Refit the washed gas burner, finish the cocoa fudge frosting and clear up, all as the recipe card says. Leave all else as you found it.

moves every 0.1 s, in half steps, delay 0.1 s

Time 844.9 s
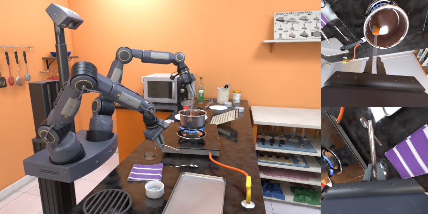C514 R499618524528591532441542431012e430525465 L548568585536589471564500577011e449508595

L520498496
L541498497
L543498521
L525498550
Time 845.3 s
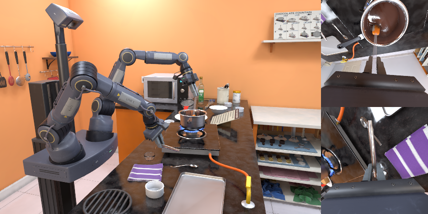C514 R500618524528591532441542431012e430525465 L553568585535589471564500577011e453510593

L482496556
L445496539
L443498491
L466498451
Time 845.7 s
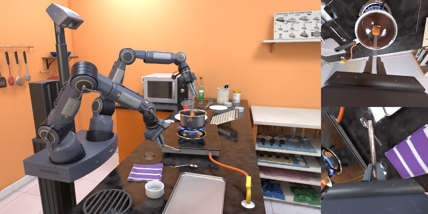C514 R499618524528591532441542431012e430525465 L549567594536588471563500577011e452509598

L514498440
L553498456
L574500486
L572500519
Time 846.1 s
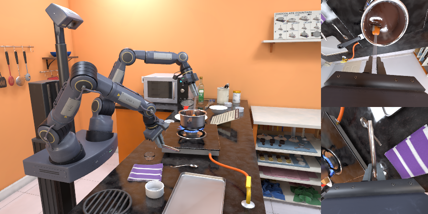C514 R500618524528591532441542431012e430525465 L554568584535589471564500577011e453510593

L539498552
L505496575
L470496581
L445498566
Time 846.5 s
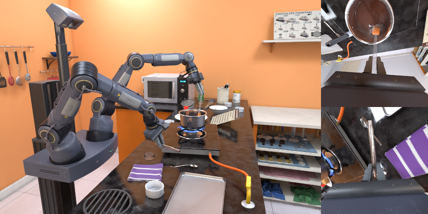C514 R500618524528591532441542431012e429525465 L561568596536589470564500577011e463517596

L429496546
L418496525
L420498493
L435500465e437474505
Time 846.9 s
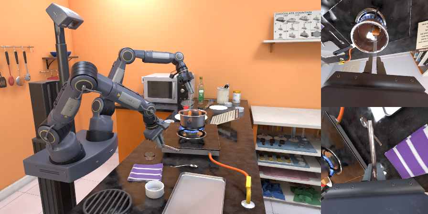C514 R499618524528591532441542431012e430525465 L546567604537588471563500577011e450509603

L467500435
L502498421
L536498425
L556498438
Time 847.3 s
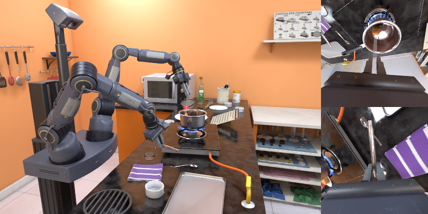C514 R500618524528591532441542431012e430525464 L542568591536589471564500577011e443506601

L572498460
L579498485
L568498521
L546498550
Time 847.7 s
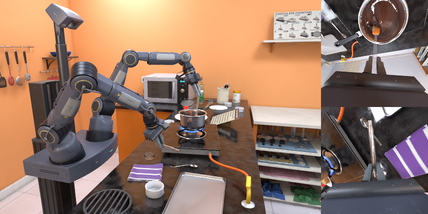C514 R500618524528591532441542431012e430525465 L558568584535589471564500577011e457513592

L511498572
L475498569
L443496542
L434496502
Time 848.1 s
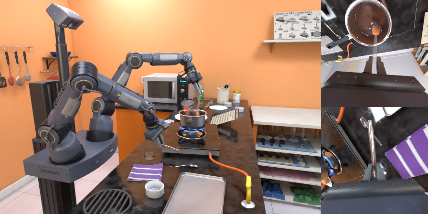C514 R500618524528591532441542431012e429525465 L558568598536588470564500577011e461515597

L461498459
L504500439
L545500457
L559498491
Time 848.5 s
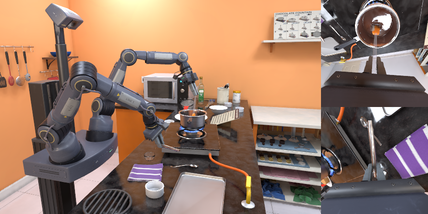C514 R499618524528591532441542431012e429525464 L554568590536589471564500577011e454511596

L534498537
L496498567
L460496571
L436496556
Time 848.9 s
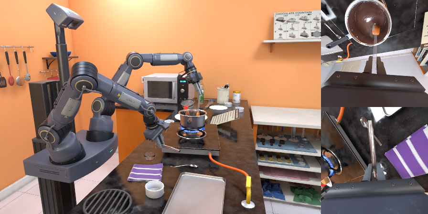C514 R500618524528591532441542431012e429525464 L559568599536589470563500577011e462516597

L421496531
L416498510
L431498472
L456498441
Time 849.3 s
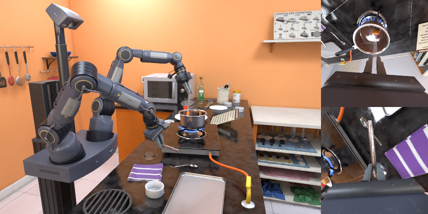C514 R499618524528591532441542431012e429525464 L543567604537588471564500577011e447508604

L493500424
L525500422e525506455
L552498434
L567496450
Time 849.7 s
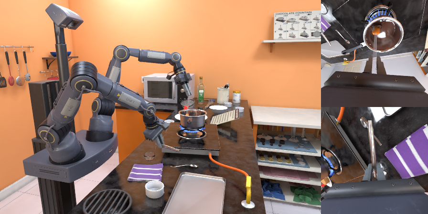C514 R500618524528591532441542431012e430525464 L544568589535589471564500577011e444506600

L580498478
L577498505
L551498539
L520498567
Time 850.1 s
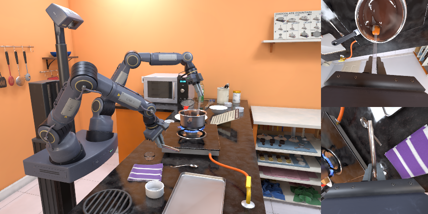C514 R500618524528591532441542431012e430525465 L560568586535589471564500577011e460514593

L485496579
L458496576
L435496560
L423498538
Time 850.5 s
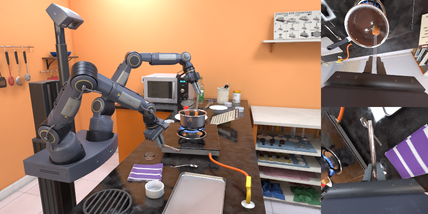C514 R500618524528591532441542431012e429525465 L556568601536588470563500577011e460515599

L422498502
L432498474
L475498447
L521498441
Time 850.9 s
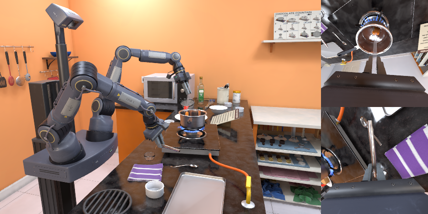C514 R499618524528591532441542431012e430525464 L542567600536588471564499577011e445507604

L556500468
L561500507
L528498544
L482496562
